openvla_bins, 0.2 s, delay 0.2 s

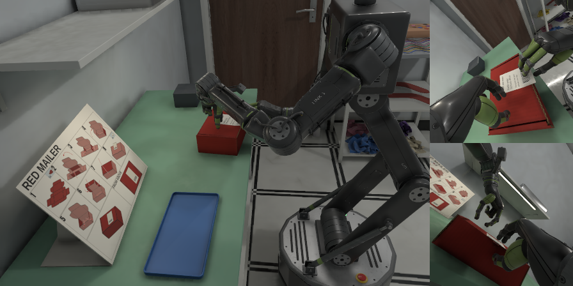R 122 -83 1288, -78 41 48, -60 -72 -36, 32, tips 15 23 124, 23 70 126, 6 70 125, -10 40 66, -21 40 59. L 12 -77 1234, 8 82 56, -2 57 -82, 30, tips 15 -24 124, 24 -69 125, 7 -69 125, -10 -40 66, -21 -39 60. Base. Camera 1517, -8 -84 -53

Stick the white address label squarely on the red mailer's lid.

130 127 127 127 131 135 86 128 128 128 128 128 128 128 128 128 128 128 128 128 128 128 128 134 131 128 128 128 79 128 128 128 128 128 128 128 128 128 128 128 128 128 128 128 128 128 128
